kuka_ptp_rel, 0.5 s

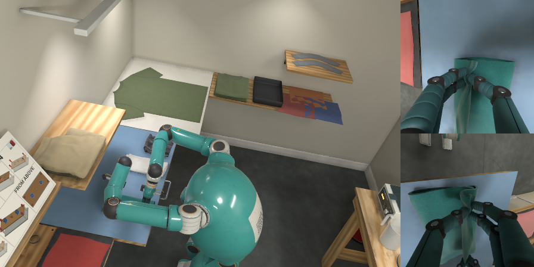R joints 106 35 -75 120 75 -73 9, 353 94 854, 6 32 -94, -18 93 31, 0, tips 0 -5 145, 12 15 145, -12 9 148. L joints 107 43 -78 96 -105 102 -7, 535 117 857, 17 34 -93, 17 -93 -31, 0, tips 0 9 146, 12 -6 148, -12 -8 146. Torso joints 402. Base. Camera -112 1119 2351, 17 -75 -64, -94 -33 13

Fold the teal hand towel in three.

R: PTP_REL {A1 -0.89, A2 1.21, A3 0.20, A4 0.35, A5 0.13, A6 0.77, A7 -0.98}
L: PTP_REL {A1 0.28, A2 -1.94, A3 -0.29, A4 -2.76, A5 0.59, A6 0.71, A7 -0.43}
